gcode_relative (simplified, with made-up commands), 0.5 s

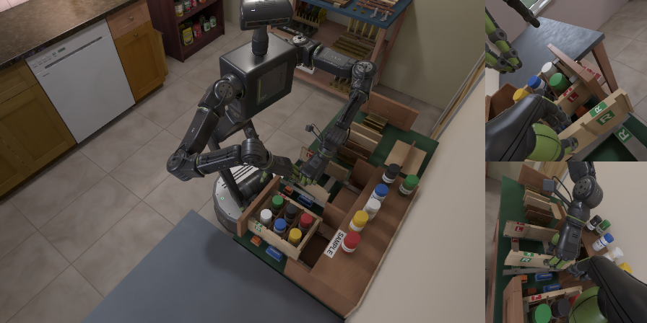R 409 -259 264, 0 1 -100, 48 88 0, 96, tips 15 -12 123, 21 106 124, 4 106 125, -13 107 122, -28 104 102. L 437 -117 151, -4 7 -100, -5 100 7, 8, tips 17 -38 125, 23 -61 125, 3 -61 126, -10 -40 66, -21 -39 60. Base. Camera 823 -783 1213, -46 40 -79, 66 75 -1

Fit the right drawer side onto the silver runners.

T1 G91 G1 X0.0 Y0.5 Z0.1
T2 G91 G1 X0.1 Y-0.7 Z-13.5 A0.0 B0.0 C0.0 S0.0
